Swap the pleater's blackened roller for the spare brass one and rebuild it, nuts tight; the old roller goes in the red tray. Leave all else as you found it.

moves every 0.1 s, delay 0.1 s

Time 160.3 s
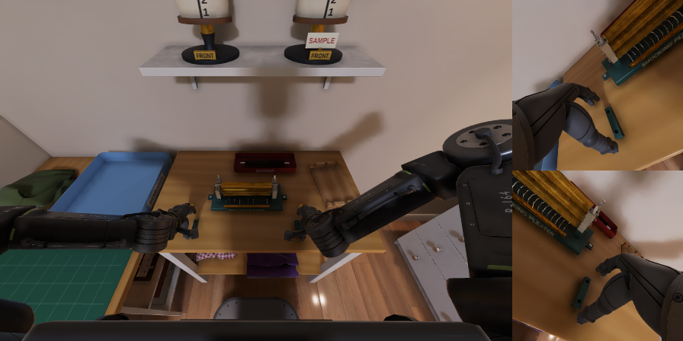C549 R541634304500600500510500599075t512496605i520583606m505583606r492534555l482533550e598547294 L448634305500600500509500400075t513504604i520417605m505417605r492467556l482467550e383558266 E500549

R500503499 L500503499501501500500
R499508499 L500508499
R499514499501499501500 L500514499500501501500
R500517499 L500517500500501501500e503513502
R500517499 L500517499e502514500
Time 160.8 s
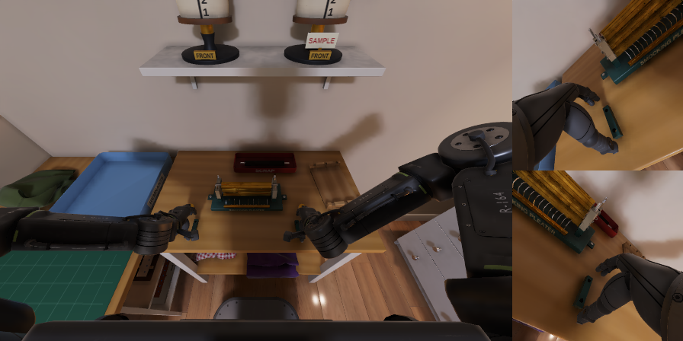C549 R540637304500600500510500599075t512496605i520583606m505583606r492534555l482533550e598549294 L448637305500600500508500400075t513504604i520417605m505417605r492467556l482467550e383559266 E500549

R500514499500500500500 L500514499
R500508499 L501508499
hold
hold
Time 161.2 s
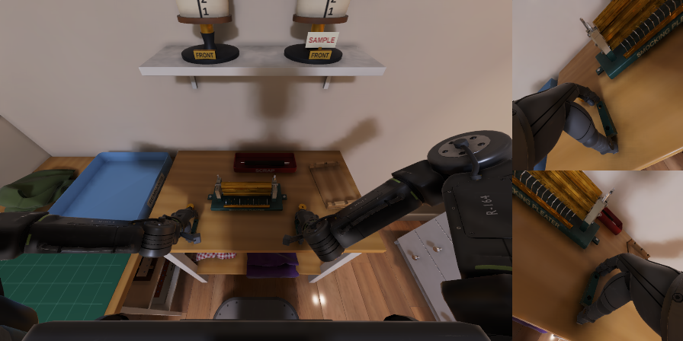C549 R540642304500600500509500600075t512496605i520583606m505583606r492534555l482533550e597553295 L448642305499600500507500400075t513504604i520417605m505417605r492467556l482467550e384563267 E500549

L500500499
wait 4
R500501500
Lm500500501
Rm501500500
hold
hold
Rt501504500i500496500m500495500 Lt500493500i500506500m500505500
Rt501510500i500490500 Lm500510499
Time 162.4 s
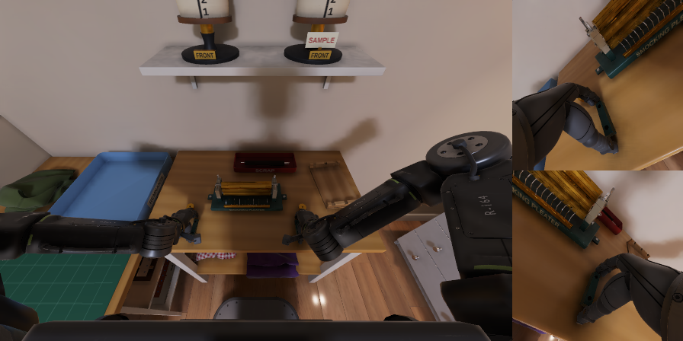C549 R540642304500600501510499600075t512496605i520583606m505582605r492534555l482533550e597553295 L448642305499600500507500400075t513504604i520417605m505417605r492467556l482467550e384563267 E500549

Ri500490500 Lt500493500i500506500m500510500
Rt500503499i500497499m500495500 Lt500495500i500506500m500505500
Rt500503499i500498499m500495500 Lt500493500i500503500m500502500
Rt500499500i500502500m500495500 Lt501483499i499508500m500507499r500499498l500500498
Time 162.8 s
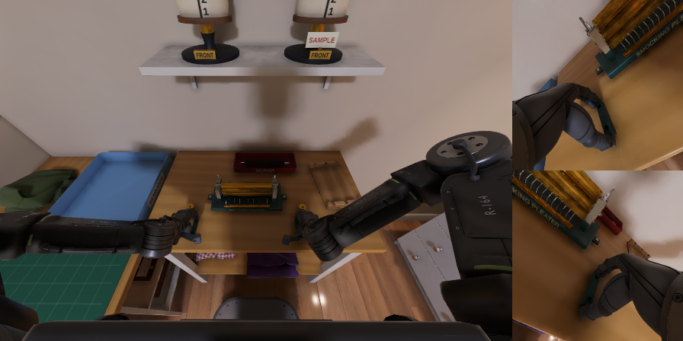C549 R540642304500600501510499600061t513503605i520574606m505579605r492534555l482533550e597553295 L448642305499600500507500400059t513496604i520425605m505426605r492467556l482467550e384563267 E500549

Rm500495500 Lt501477498i499511500m500510499r500500497
Rt500513500i500493500m500495500 Lt501484499i499509500m500506499l501500498
Rt502533495i499482499m500487499r500500498l500500498 Lt501488499i499510500m500503500r500500498l501499498
Rt504547486i498475496m500480496 Lt502493500i499509500m500499501r500500498
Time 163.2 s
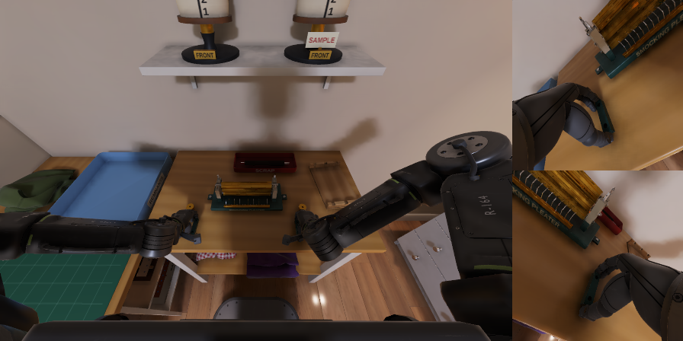C549 R540642304500600501509499600058t513504605i520574605m505574605r492534555l482533550e597553295 L448642305499600500507500400050t512491604i520424605m505434604r492466553l482467548e384563267 E500549

R500496500t503538491i498479498m500487498r500500497e498496501 L500495500t501495500i499508500m500497501r500500498l500500498
R500487500t503527494i498477498m500496499l501500498e501489500 L500487499t501496500i499507500r500500498l500500498
R500474502t504514498i498479500m500505502r499500498 L501474502t501496500m500497500r500499498
R501462506t505506499i498484500m500511502r499500498l500500498e507467494 L501462505t501497500i499506500r500499499
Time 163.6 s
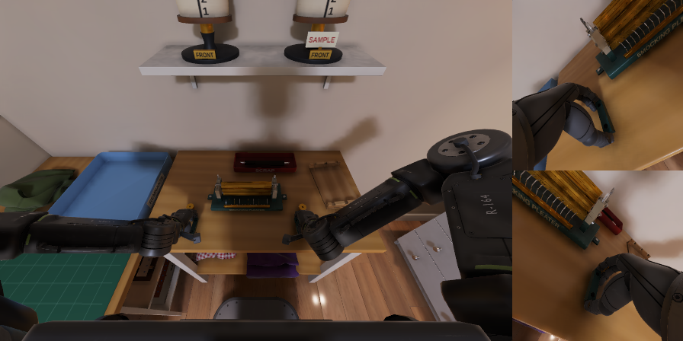C549 R540641304500600500509500600043t510514604i521579605m505558602r492534552l482533547e597552295 L448641305499600500507500400052t512492604i520424605m505432605r492466551l482466546e384562266 E500549

R501453513t505503500i498485500m500510502r500500498l500500498 L501452512i500505500r500499501l500500501
R501447521t503504500i498488500m500507501r500500498 L501446519500499500500t501497500m500499500r500500502l500500502
R499445527t501505500i499490500r500501498l500501499e508453484 L502444525
R496446531t500505500m500502500r500501499 L505445530r500500502l500501502
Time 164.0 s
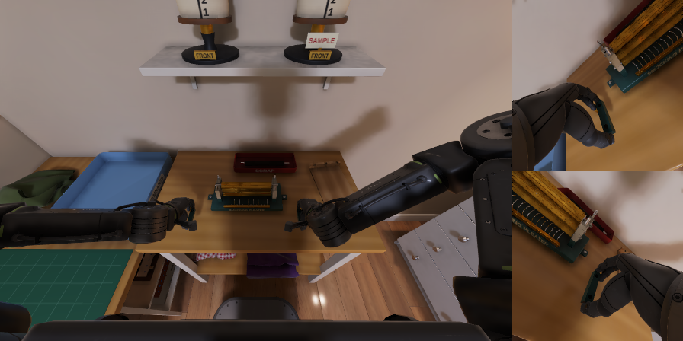C549 R540626309500600500510500600052t514507605i520575605m505569605r492534550l482533545e600540292 L448626309500600500507500400054t513494604i520425605m505430605r492466551l482466546e382556264 E500549

R487455536t500505500i500492500m500502500r500501501l500500501e501473492 L513455534m500499500e512477522
R475470540r500500502l500500502e477478508 L526471539e524481538
R464485543t500505500i499493500r500500503l500499502e461487521 L536485542501499500500r500500501e534487549
R458494544t500507500e453492526 L542494543t500497500e543487552
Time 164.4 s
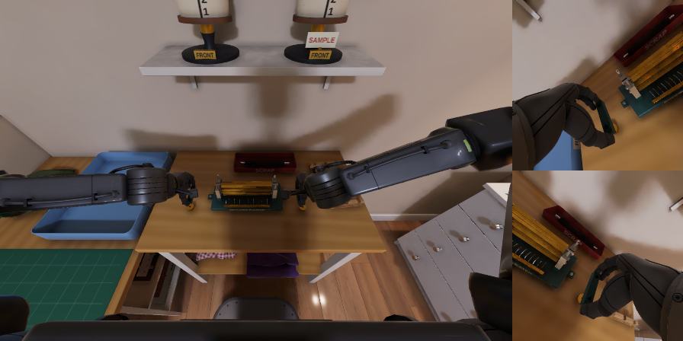C549 R535610323500600500509500600055t513506605i520574605m505572605r492535551l482534546e595526292 L453610323499600500508500400054t513494604i520425605m505429605r492466553l482467548e388547275 E500549

R461501538t501509500i499492500m500499500r500500501 L539501538e540487545
R470506529t501510500i499491500m500498500r500500499l500501499 L532506529l501500501
R480507518r500500498 L521507517
Rl500501498 L511505507
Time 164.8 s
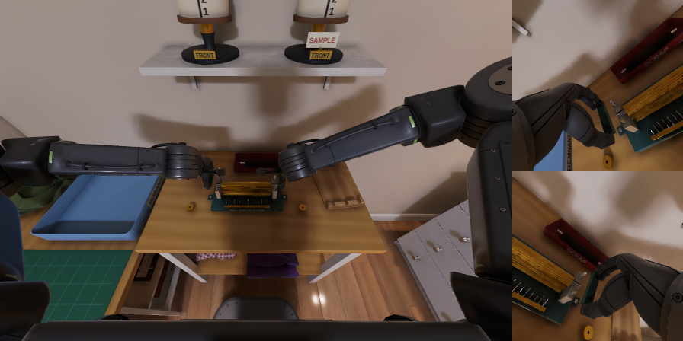C549 R523610334500600500510500600054t513506605i520574605m505571605r492534552l482533547e585526296 L465610334499600500509500400055t513494604i520425605m505429605r492466553l482467548e398544285 E500549

Rt501508499i500492500m500501500 Li499503500
Rt501507500l501500500
Rt501506500i500493500
Ri499493500m500501500r500500501l501499502 L500499499500500500500
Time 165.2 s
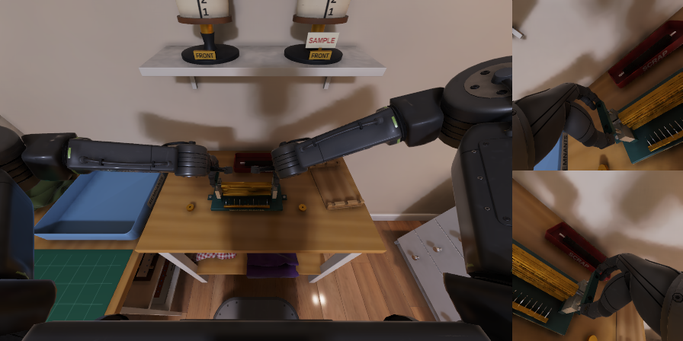C549 R521611337500600500509500600054t513506605i520574605m505571605r492534550l482534545e582528298 L467611336500600500509501400055t513494604i520425605m505429605r492466554l483467549e401545288 E500549

Rt501506500m500501500r500500502l500499502
hold
R500500499500501500500t501507500 L501500499
R501501499t501508500i499492500m500499500 L501502499
R501504498500502499500r500500499l500500499 L500504500
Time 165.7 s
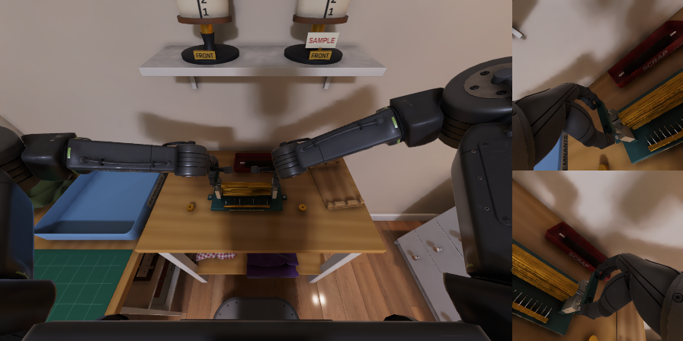C549 R521612337500600500510500600055t513506605i520574605m505572605r492534552l482533547e582528298 L467611336500600500509500400055t513494604i520425605m505429605r492466554l483467549e401545288 E500549

R502506498 L500506500
R501508499 L500508499
R500509499 L500509499
R500510499t500507500i500493500m500501500 L500510499
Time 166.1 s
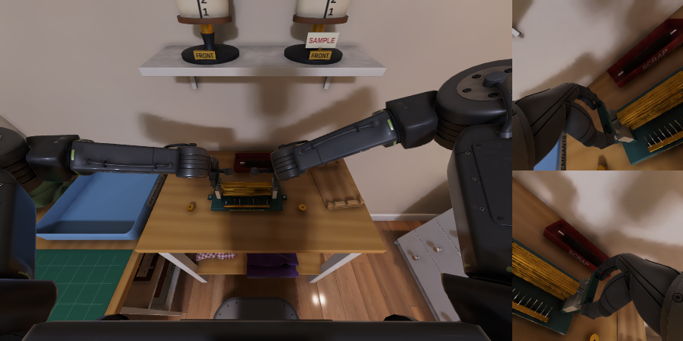C549 R521614337501600500512500599054t513506605i520574605m505571605r492534551l482533546e581529299 L467613337500600500509500400055t513494604i520425605m505429605r492466554l483467549e401546289 E500549

R501510499 L500510499
R501510499t500506500l500500501 L501510499
R500509499t501507500r500500501 L501510498
R500509499 L501509499
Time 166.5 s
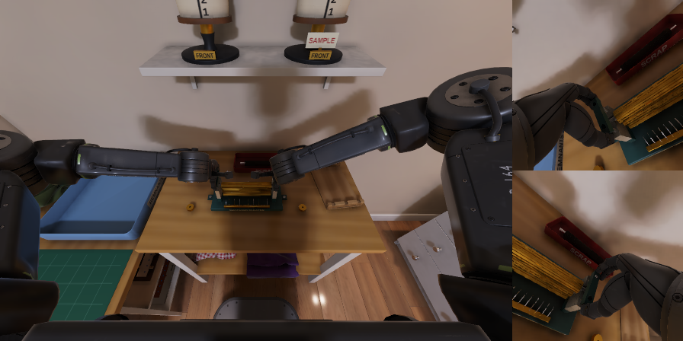C549 R521617337501600500512500599055t513506605i520574605m505572605r492534551l482533546e581532300 L467617337500600500509500400053t513493604i520427605m505429605r492466554l483467549e402548289 E500549

Rt501508500 L500506499
Rm500499500r500500499l501500499 Lt500501500
Ri499492500 Lt500502500m500499500r500500502l500500501
hold
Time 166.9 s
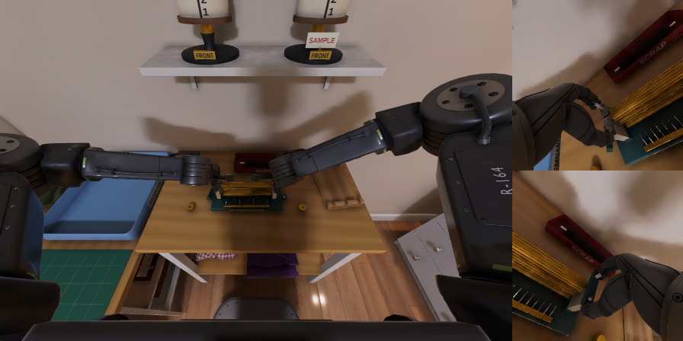C549 R521620337501600500511500599055t513506605i520574605m505571605r492534552l482533547e580534300 L467620337500600500509500400051t513492604i519428605m505429605r492466554l483467549e402550289 E500549

hold
R501500499t501507500i499493500m500501500 Lt500501500
hold
Rt501506500r499500501l500500501
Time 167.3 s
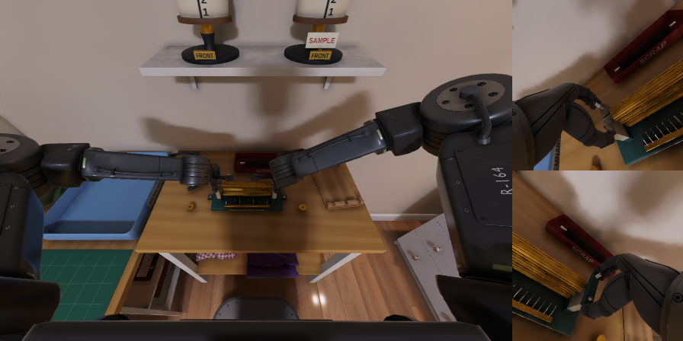C549 R521620337501600500511500599054t513506605i520574605m505571605r492534551l482533546e580534301 L467620337500600500509500400053t513493604i519428605m505428605r492466555l482467550e402550289 E500549

Rt501507500
Rt501508500m500499500
R500500499i499492500r500500499 L501494499
Rl500501499 L501488499e500490500
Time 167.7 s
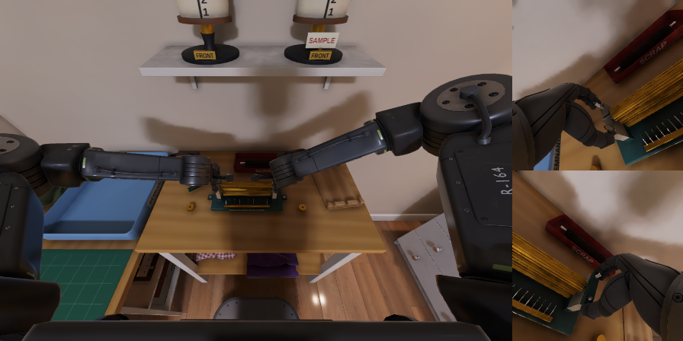C549 R521620337501600500511500599054t513506605i520574605m505571605r491534552l482533547e580534301 L467620337500600500509500400053t513494604i519428605m505428605r492466556l482467550e402550289 E500549

L500483499
Ri499493500 L500481499
Rt501507500m500501500 L500481499
L501482499
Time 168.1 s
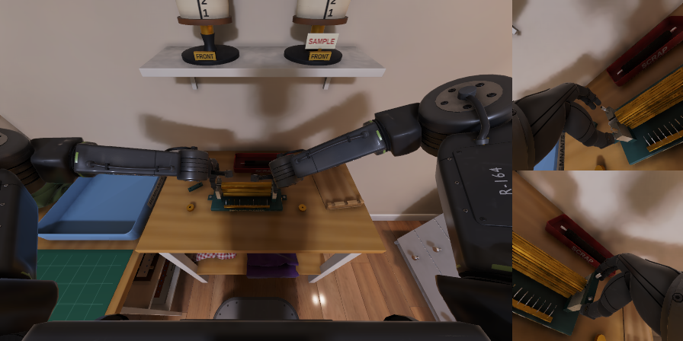C549 R521620337501600500511500599054t513506605i520574605m505571605r491534551l482534546e580534301 L467615337500600500509500400053t513494604i519428605m505428605r492466556l482467550e401547289 E500549

Rt501506500i500493500r500500501l501499501 L501487499
Rt501507500
Rt501508500i500492500m500499500
Rr500500499l500500499
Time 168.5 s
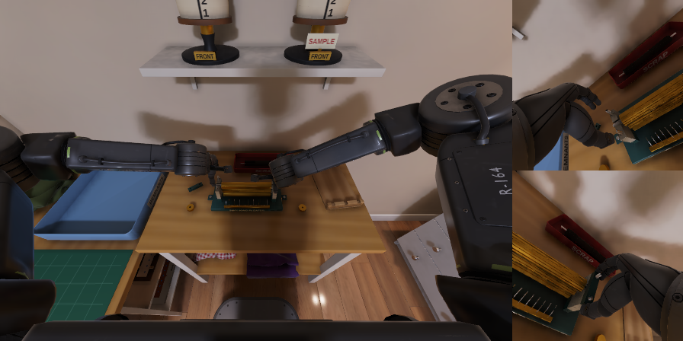C549 R521620337501600500511500599055t513506605i520574605m505572605r492534552l482533547e580534301 L467611337500600500509500400053t513494604i519428605m505428605r492466556l482467550e401545288 E500549

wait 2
Rt501504500i499496500 L497499500500503500500t500505500i500495500m500495500
R501498499t500501500i500499500r500500501l500500501 L493499502500505500500t500510500i500489500m500490500
R500496499t500499500i500501500m500501500 L486499505500509500500
R500493499t500498500i500502500m500502500 L482499507500511500500t500506500
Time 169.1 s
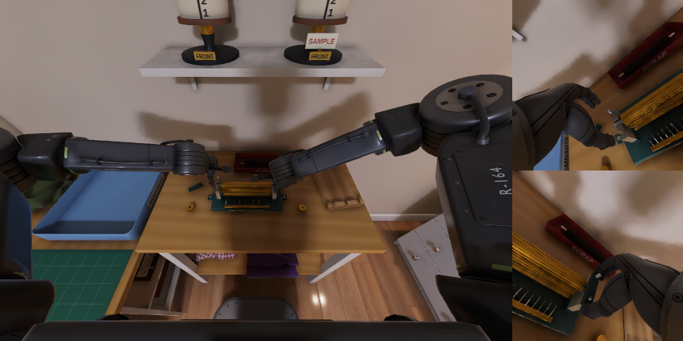C549 R521620337501600500511500599055t513505605i520574605m505571605r492534551l482533546e580534301 L466611337500600500506500400063t512498605i520423605m505423605r492466556l482467550e400544287 E500549

R500486499t500498500i500502500m500503500e500490497 L479499509500513500500
R502480498t500497500i500503500m500504500e504484494 L477500509500514500500
R509478495500495500500t500493500i500507500m500509500r500500501l501500501e515483489 L477500510500515500500
R517480491500489500500t500493500m500509500r500500502l500500501e531490484 L477500510500515500500
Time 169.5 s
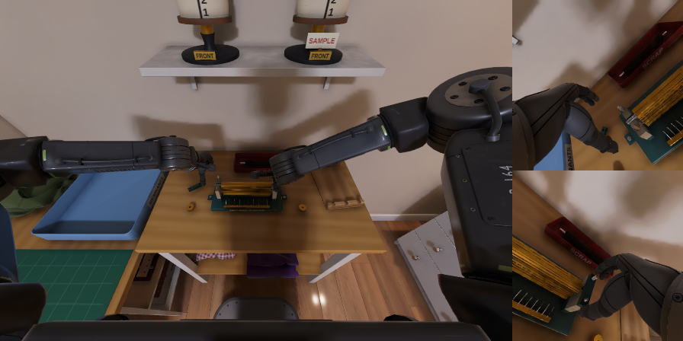C549 R521616336500600500511500599060t513503605i520577605m505574605r492534552l482533547e581531299 L460610340500600500491500400074t512504605i519417605m505418605r492466556l482467550e394544281 E500549

R524487488500483500500l500500501e544502480 L478501509500515500500
R528493486500480500500r500500502l500500501e551511476 L480503508500515500500
R530498485500479500500r500500502l500500501e551517473 L482506508500515500500
R529501485500479500500l500500501e549519470 L483509507500515500500
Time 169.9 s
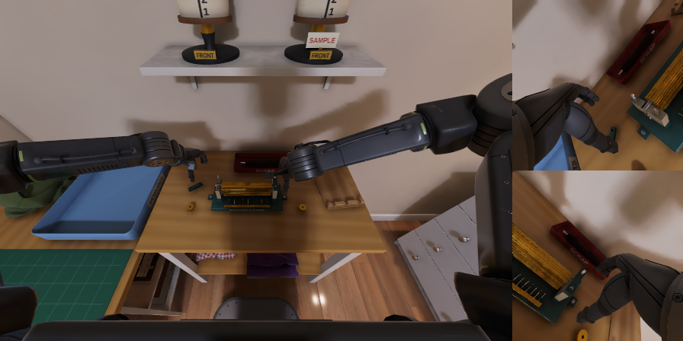C549 R528610333500600500494500600074t513496605i520583605m505582605r492534554l482533548e594530293 L452611344500600500473499404074t512504605i519417605m505418605r492466556l482467550e389544276 E500549

R526504486500479500500e543520470 L484512506500515500500
R524507487500479500500l501500501e538521470 L486515505500515500500
R521512489500478500500e531521473 L488518505501515500500
R518516491500478500500e525521476 L490521504501515500500e502503506
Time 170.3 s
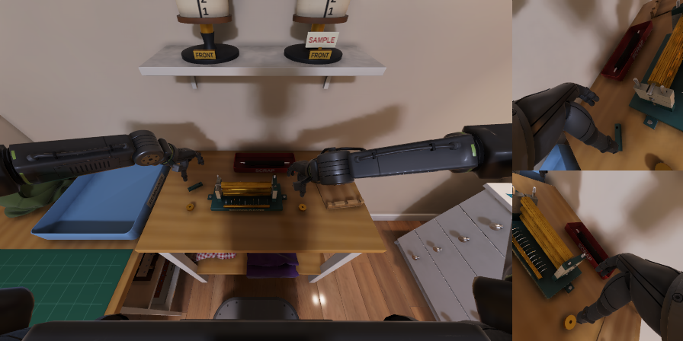C549 R537611329500600501469500595075t513496605i520583605m505583605r492534555l482533549e609536283 L446615346500600499456499410074t512504605i519417605m505418605r492466556l482467550e388545274 E500549

R515521493500479500500e519520482 L491523504500515500500
R512524494500479500500e513520487 L492523503500514500500
R510528494500479500500e509518491 L492523503500514500500
R508530495500478500500e504518496 L492523503501515500500
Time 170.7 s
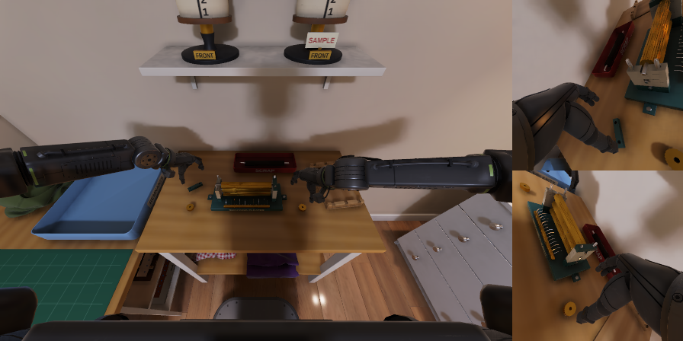C549 R543618326500600501446500584075t513496605i520583605m505583605r492534555l482533550e617544276 L443623348500600499441499419074t512504605i519417605m505418605r492466556l482467550e389547276 E500549

R507531495500479500500e501514500 L492522503501515500500
R507530496500480500500e497512504 L493521502501513500500
R506525496500483500500e498508504 L495517501500510500500
R505519498500487500500e497506505 L496512500500508500500
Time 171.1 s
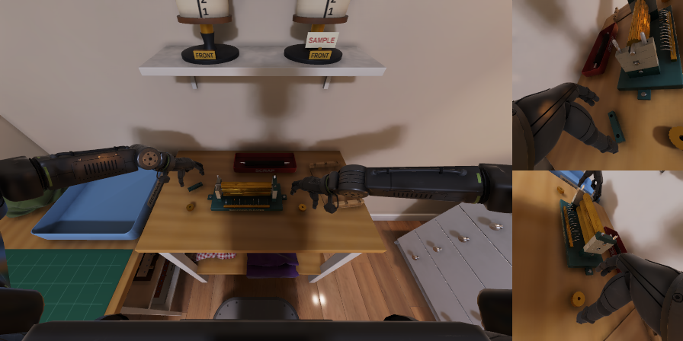C549 R545629325500600500426500567075t513496605i520583605m505583605r492534555l482533550e618549275 L440631349500600500428500431074t512504605i519417605m505418605r492466556l482467550e390553277 E500549

R503511498500492500500 L498506500
hold
L500500499
hold
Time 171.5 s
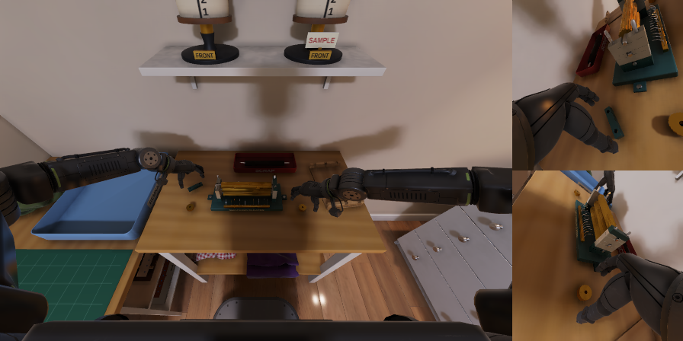C549 R546634324500600500419500558075t513496605i520583605m505583605r492534555l482533550e617550276 L439634350500600500423500436074t512504605i519417605m505418605r492466556l482467550e390556278 E500549

hold
hold
hold
R499499499
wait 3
L500503499
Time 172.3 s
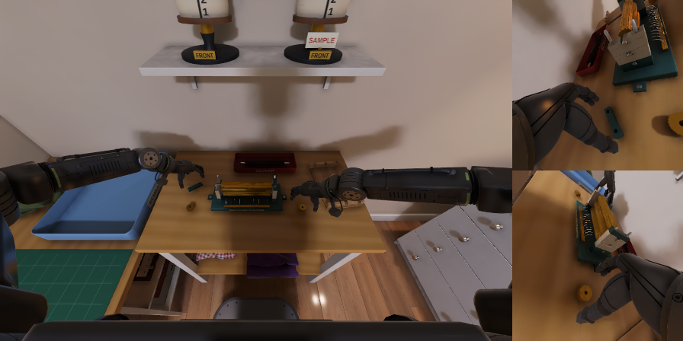C549 R546634324500600500419500558075t513496605i520583605m505583605r492534555l482533550e617550276 L439634350500600500423500436074t512504605i519417605m505418605r492466556l482467550e390556278 E500549

L500508499
L500514499
L500517499
L500517499
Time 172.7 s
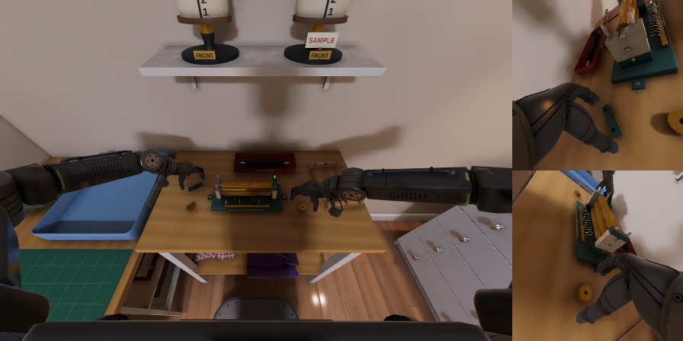C549 R546634324500600500419500558075t513496605i520583605m505583605r492534555l482533550e617550276 L439637350500600500423500436074t512504605i519417605m505418605r492466556l482467550e391558278 E500549

L500514499
L500509499
hold
hold
